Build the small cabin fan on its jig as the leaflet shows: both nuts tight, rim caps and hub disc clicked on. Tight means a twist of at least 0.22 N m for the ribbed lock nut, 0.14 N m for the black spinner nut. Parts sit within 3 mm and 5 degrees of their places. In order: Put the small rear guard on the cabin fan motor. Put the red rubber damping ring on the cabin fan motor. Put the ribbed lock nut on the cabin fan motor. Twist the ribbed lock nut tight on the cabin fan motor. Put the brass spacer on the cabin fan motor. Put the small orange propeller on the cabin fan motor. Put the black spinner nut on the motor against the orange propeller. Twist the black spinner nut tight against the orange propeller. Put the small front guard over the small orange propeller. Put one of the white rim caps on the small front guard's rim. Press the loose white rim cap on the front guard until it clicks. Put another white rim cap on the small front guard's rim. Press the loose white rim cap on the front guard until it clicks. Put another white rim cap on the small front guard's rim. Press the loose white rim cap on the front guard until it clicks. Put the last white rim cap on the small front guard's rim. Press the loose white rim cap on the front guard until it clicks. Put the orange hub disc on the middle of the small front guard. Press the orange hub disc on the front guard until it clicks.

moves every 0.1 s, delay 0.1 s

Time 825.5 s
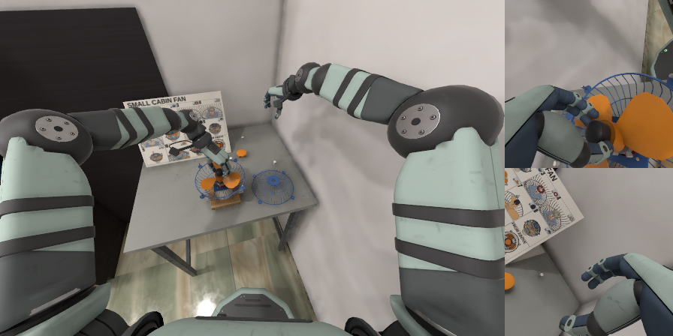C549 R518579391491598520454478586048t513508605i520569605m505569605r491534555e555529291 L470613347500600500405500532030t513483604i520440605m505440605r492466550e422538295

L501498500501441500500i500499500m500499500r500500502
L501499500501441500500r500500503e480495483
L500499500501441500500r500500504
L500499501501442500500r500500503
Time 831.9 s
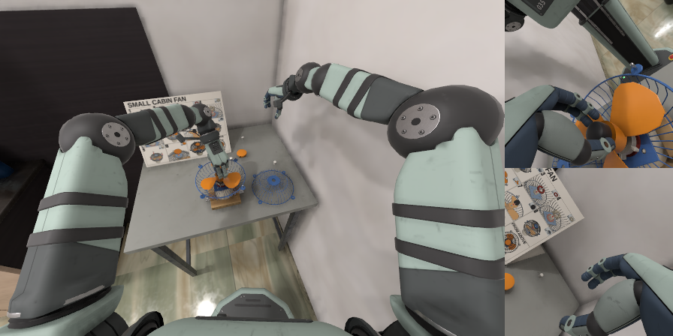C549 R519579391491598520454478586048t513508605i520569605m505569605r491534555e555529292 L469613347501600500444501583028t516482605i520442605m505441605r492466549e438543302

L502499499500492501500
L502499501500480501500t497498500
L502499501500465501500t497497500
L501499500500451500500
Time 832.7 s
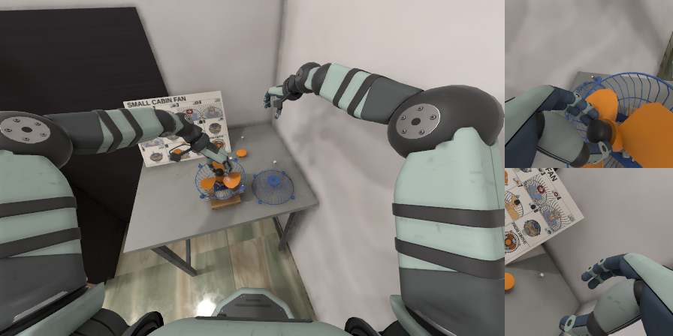C549 R518579391491598520454478586048t513508605i520569605m505569605r491534555e555529291 L470613347500600500400500507029t511482604i520440605m505440605r492466549e417537292

L501498500501441500500t502498500
L501499500501441500500t502498500
L501499500501442500500t502499500
L501499500502443500500t501500500e534483507
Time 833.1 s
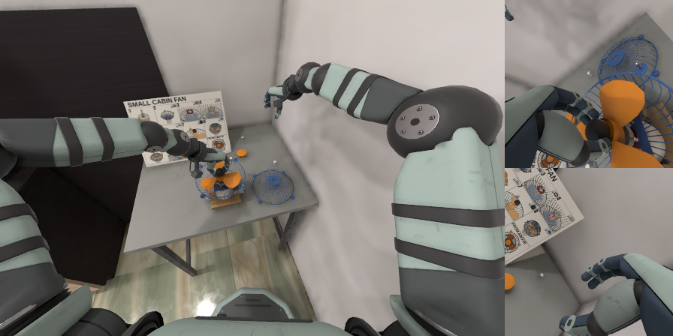C549 R519579391491598520454478586048t513508605i520569605m505569605r491534555e555529292 L470613348500600499430499428027t513480604i520440605m505440605r492466549e411533285

L501499500502444500500t501501500
L501499500501445501500t500502500
L501499500501449501500t498498500i500502500m500503500r500500507
L501500500501458501500t498496500i500503500m500504500
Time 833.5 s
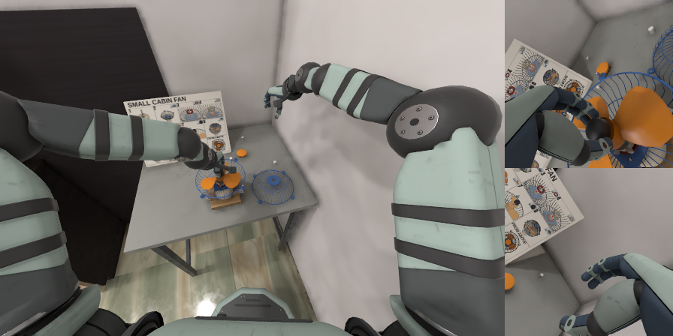C549 R518579391491598520454478586048t513508605i520569605m505569605r491534555e555529292 L470613348500600500505500400027t514480604i520440605m505440605r492466549e429525288

L501500499501477500500i500503500m500504500r500500505
L500500499500503500500t500501500m500501500
L499500498499527500500t501497499m500502499
L498499498499544500500t502492498i500502499m500504498r500500498e447505492
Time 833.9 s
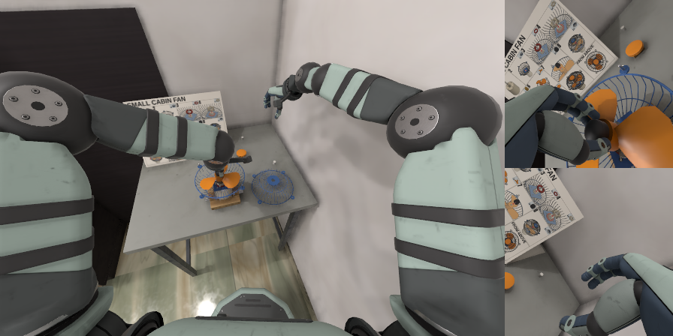C549 R518579391491598520454478586048t513508605i520569605m505569605r491534555e554529292 L470613348499600500537501407023t512479604i520443605m505442605r492466555e440525290

L499499498499552500500t501488497i500503499m500506498
L500499499500555500500i499504499r500500497
L501499499500557500500i499505499
L501499500499558499500t498490497r500500498
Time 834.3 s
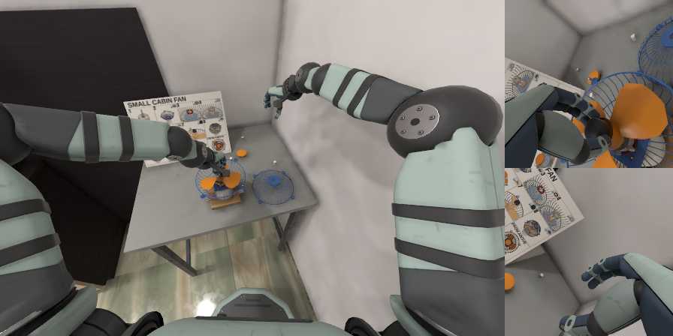C549 R518579391491598520454478586048t513508605i520569605m505569605r491534555e555529292 L470613348499600500468499405021t514477604i520444605m505443605r492466553e418528286

L501499500499559499500r500500498e485521506
L502499499500560499500r500500498
L502499499500560500500
L502499499499560500500i500503500r500500498
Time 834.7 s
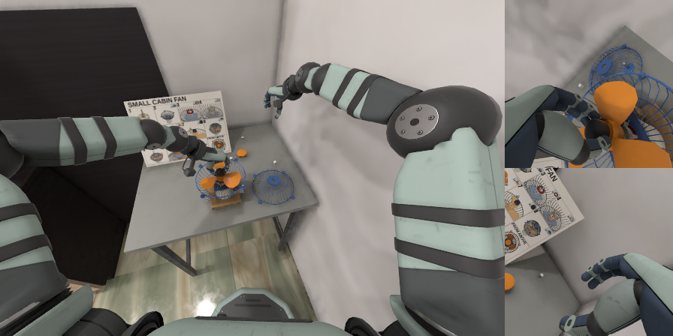C549 R519579391491598520454478586048t513508605i520569605m505569605r491534555e556529292 L470613348500600500407500462020t514478604i519445604m505444605r492466551e411535287

L503499499499560500500
L503499499499560500500
L503499498499556500500t498492498i500502499m500503499
L503498498500546500500t499498500i500500499m500501500
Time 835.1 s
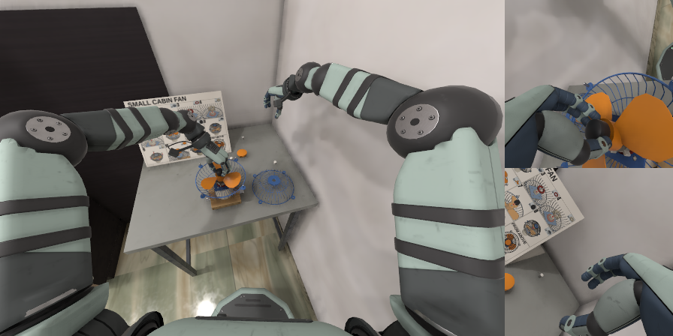C549 R519579391491598520454478586048t513508605i520569605m505569605r491534555e556529292 L470613347501600500411501546021t514478604i520445605m505444604r492466549e426539298

L504498498500529501500t499500500i500499500m500499500r500500501
L504499497500502501500t499500500
L502499498500477501500t499500499i500498500m500498500
L501499498500457500500m500498500
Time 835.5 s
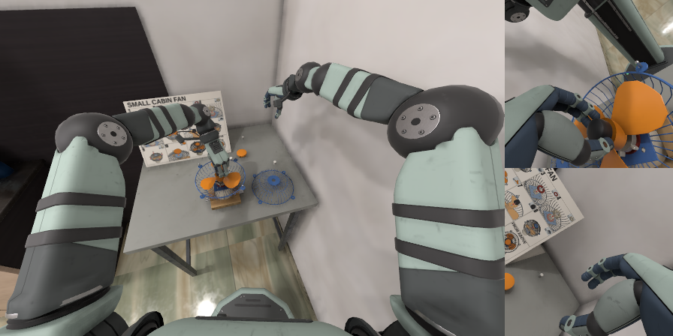C549 R518579391491598520454478586048t513508605i520569605m505569605r491534555e555528291 L470613347500600500436500577025t515481604i520444605m505444605r492466549e436542301

L500499498500446500500t499499499i500498500m500497500
L500499498500441500500m500498500e452492477
L501499499500440500500t501498500
L500498499501441500500
